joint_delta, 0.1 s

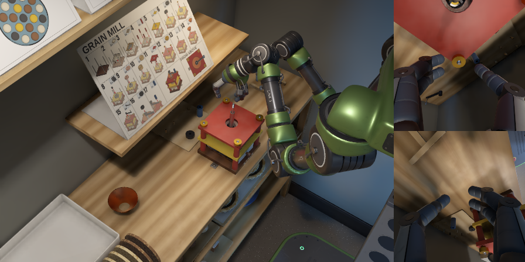R joints 6 6 120 -7 -85 -155, 534 -264 140, 8 16 -98, -87 49 0, 29, tips 0 -24 145, 12 23 146, -12 23 146. L joints -41 28 95 -47 -100 -115, 569 -82 193, 20 -2 -98, 76 63 15, 49, tips 0 34 145, 12 -32 147, -12 -32 146. Torso joints 639. Base. Camera -57 991 1427, 38 -53 -76, -81 -59 1

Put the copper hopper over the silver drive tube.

R499501499499500501499t500500500i500500500m500500500 L556474593556432607548t500527500i500473500m500473500 B500500500
